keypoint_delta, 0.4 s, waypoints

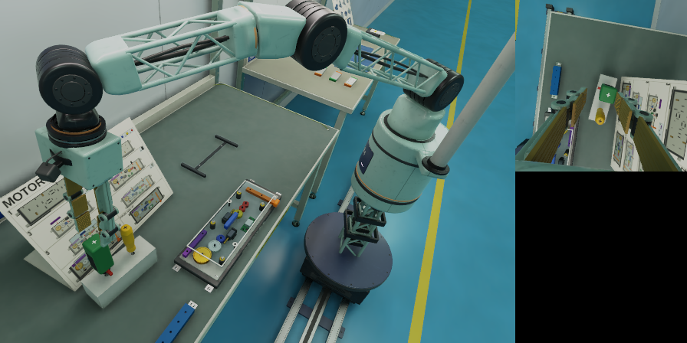R -280 610 425, -5 99 -11, -88 0 47, 60. Base. Camera 1705, 9 68 73, 99 -13 0

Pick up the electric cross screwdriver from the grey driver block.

R482524500482497479490498492 B500500500
